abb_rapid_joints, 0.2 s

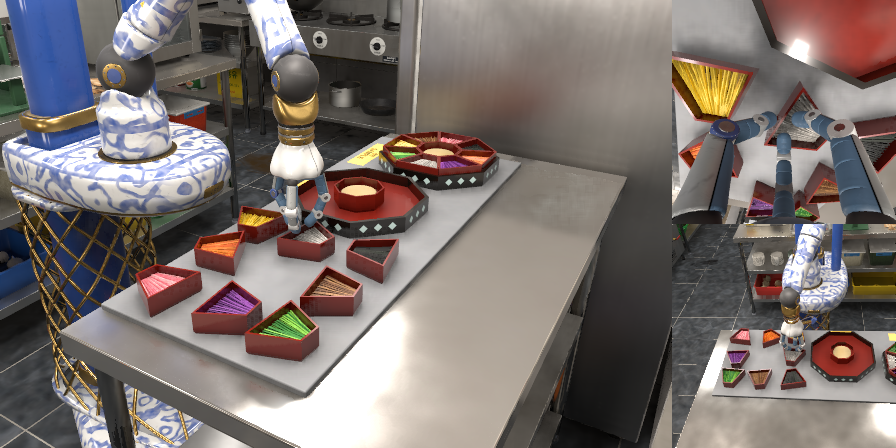R joints -23 35 -35 111 29 44 -21, 490 -41 64, -1 0 -100, 99 -15 -1, 22, tips 0 -18 147, 16 10 147, -17 9 146. Torso joints 531. Base. Camera 1044 -851 549, -45 77 -45, 86 51 0
MoveAbsJ [-22.6,35.2,-35.3,110.6,28.8,43.6,-20.9], vmax, fine, tool0;
g_MoveTo 21.6;
Set_thumb [0.0,-18.4,146.7];
Set_index [16.4,9.6,146.5];
Set_middle [-16.5,9.5,146.5];
Set_torso [531.1];
Set_base [0.0,0.0,0.0];

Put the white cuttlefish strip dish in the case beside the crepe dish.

MoveAbsJ [-21.8,36.3,-34.3,111.0,29.8,42.0,-21.7], vmax, fine, tool0;
g_MoveTo 12.9;
Set_thumb [0.0,-14.0,146.7];
Set_index [12.6,7.7,146.5];
Set_middle [-12.7,7.6,146.4];
Set_base [0.0,0.1,0.0];
